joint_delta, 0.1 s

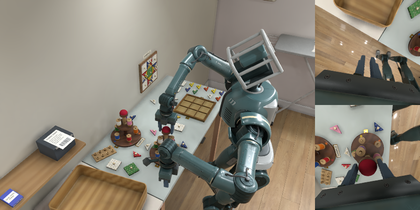R joints 126 -8 -133 84 -40 58 164, 439 46 191, -1 -1 -100, -98 22 1, 57. L joints 114 81 -104 106 -84 99 19, 390 429 247, 0 0 -100, -9 -100 0, 15. Torso joints 408. Base. Camera 315 1167 1241, 12 -78 -61, -99 -14 -1

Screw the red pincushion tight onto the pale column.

R482517528501457518358500 B500500500
